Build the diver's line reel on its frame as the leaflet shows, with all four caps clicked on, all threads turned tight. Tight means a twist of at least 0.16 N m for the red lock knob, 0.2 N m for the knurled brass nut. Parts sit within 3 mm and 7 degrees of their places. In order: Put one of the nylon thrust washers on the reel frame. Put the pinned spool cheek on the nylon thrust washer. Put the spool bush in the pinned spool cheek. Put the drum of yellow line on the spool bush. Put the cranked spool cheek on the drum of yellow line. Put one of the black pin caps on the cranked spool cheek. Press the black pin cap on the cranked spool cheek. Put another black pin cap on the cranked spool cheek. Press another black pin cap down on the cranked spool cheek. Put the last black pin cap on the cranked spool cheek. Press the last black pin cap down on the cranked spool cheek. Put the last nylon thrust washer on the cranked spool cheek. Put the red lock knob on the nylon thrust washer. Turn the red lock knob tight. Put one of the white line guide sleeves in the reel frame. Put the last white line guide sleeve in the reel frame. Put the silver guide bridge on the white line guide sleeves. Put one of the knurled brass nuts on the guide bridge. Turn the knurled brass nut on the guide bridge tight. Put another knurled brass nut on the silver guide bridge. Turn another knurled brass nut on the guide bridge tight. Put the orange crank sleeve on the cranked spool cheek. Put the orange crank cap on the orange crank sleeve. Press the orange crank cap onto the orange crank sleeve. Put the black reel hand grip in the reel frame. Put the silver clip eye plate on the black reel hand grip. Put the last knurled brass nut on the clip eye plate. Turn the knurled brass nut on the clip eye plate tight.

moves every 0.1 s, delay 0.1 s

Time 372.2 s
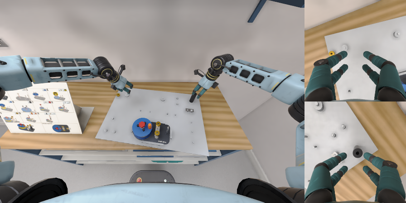C551 R571617360490599508571501570037t519473631i519527631m481527631r481473631e604550284 L456610364517591538593499462035t518526631i519474631m481474631r481526631e398534288 E500552

R502500499 L485498518502490501500
hold
hold
hold
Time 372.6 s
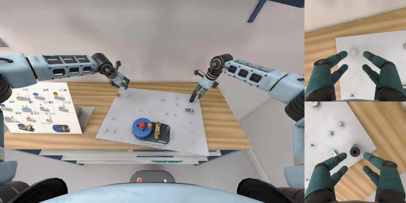C551 R572618360492599507571501570037t519473631i519527631m481527631r481473631e603550285 L451610371512591541596500473035t518526631i519474631m481474631r481526631e401535290 E500552

hold
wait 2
L501500499
hold
hold
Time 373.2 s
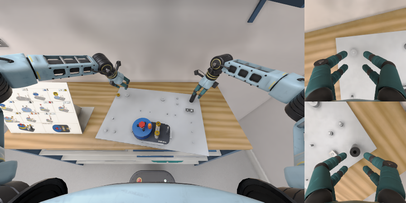C551 R572618360492599507571501570037t519473631i519527631m481527631r481473631e603550285 L451610371511591541596500473035t518526631i519474631m481474631r481526631e401535290 E500552

hold
R499506499
R498512500
R498516500500500499500
R499514499
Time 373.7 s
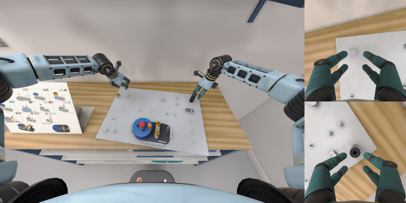C551 R572620361492599507571501570037t519473631i519527631m481527631r481473631e603551286 L451610371511591541596500473035t518526631i519474631m481474631r481526631e401535291 E500552

R499512499
R499511499
hold
R500503498
